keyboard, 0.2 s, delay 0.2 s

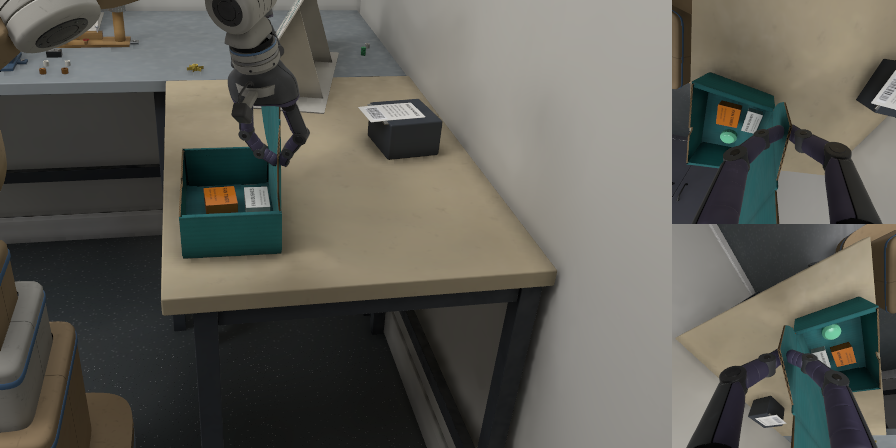R -57 453 919, 18 97 19, -95 12 30, 0, tips 0 -5 145, 0 9 145. L -106 451 1211, 24 96 -12, 80 -12 59, 0, tips 0 8 145, 0 -6 146. Base. Camera 636, 2 52 85, 100 -5 0

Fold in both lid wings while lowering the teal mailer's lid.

R> a10 w4 i2 e14 j3 L> a8 r1 s7 k3 q14 j2
